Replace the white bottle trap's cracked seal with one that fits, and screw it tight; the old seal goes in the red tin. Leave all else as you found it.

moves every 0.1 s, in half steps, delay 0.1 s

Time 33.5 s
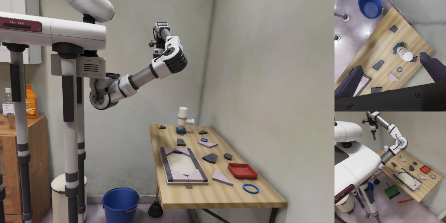C513 R493514569512598517550479584110e505496478

R537524506490532480500e492484521
R537522506490532480500e500494529
R535520506490532480500e501494531
R533520507491528482500
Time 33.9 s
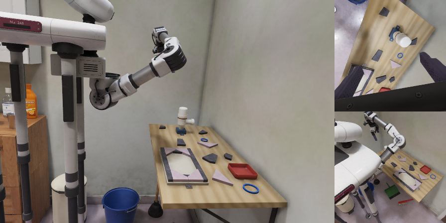C513 R501519570528596506565477572110e505494483

R526516503492522486500
R517510501495516491500e496494516
R509506502498508494500
hold
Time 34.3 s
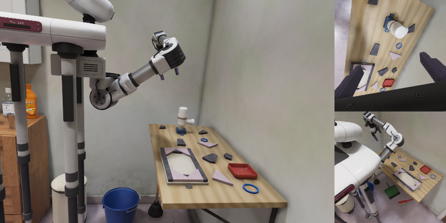C513 R506521571537593496573474563110e503491488

hold
hold
hold
R505512503502504514484
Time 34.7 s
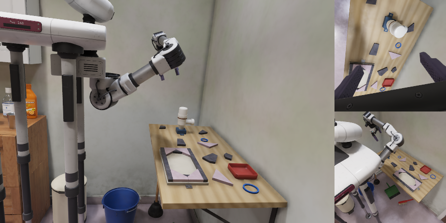C513 R506522571537593496573473563110e504492488

R510524505504508528500
R515532508506510536500
R515534510506512536500
R515532510506516536500
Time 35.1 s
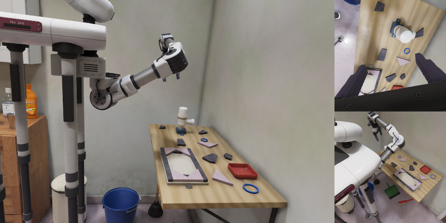C513 R508526572519598497580486558094e507497488

R515532510506520534500
R521534508506530521500
R526534509502542508500
R527534509500560500500
